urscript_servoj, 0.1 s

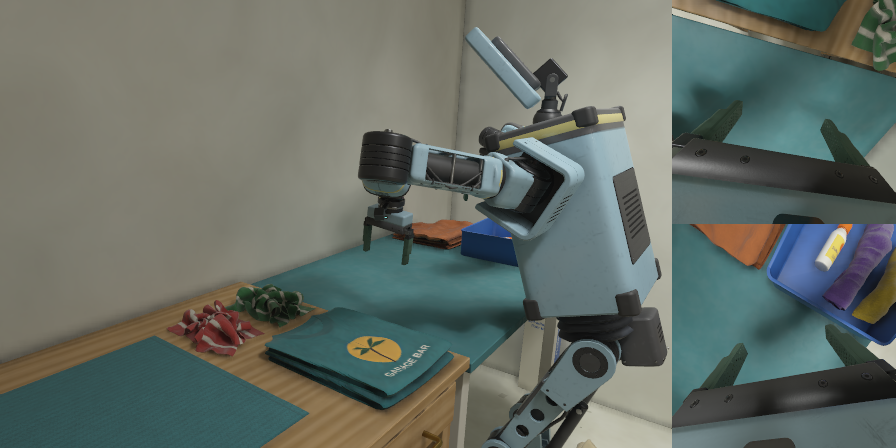R joints 115 70 -86 137 -96 103 112, 364 -330 1057, 18 -22 -96, -73 -68 2, 110. L joints 135 62 -123 133 88 -70 -21, 374 260 984, 11 -5 -99, 99 1 11, 110. Torso joints 465. Base. Camera -336 1374 1381, 60 -76 -24, -78 -62 2
servoj([2.0155, 1.2229, -1.4946, 2.3959, -1.6727, 1.8005, 1.9572]) # right
rq_move(1) # right
servoj([2.3574, 1.0810, -2.1383, 2.3229, 1.5327, -1.2271, -0.3596]) # left
rq_move(0) # left
set_torso([0.465])
set_base([0.000, 0.000, 0.0000])

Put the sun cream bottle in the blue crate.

servoj([2.0250, 1.1577, -1.4608, 2.4030, -1.6102, 1.7856, 1.9303]) # right
servoj([2.3584, 1.0808, -2.1375, 2.3242, 1.5331, -1.2274, -0.3582]) # left
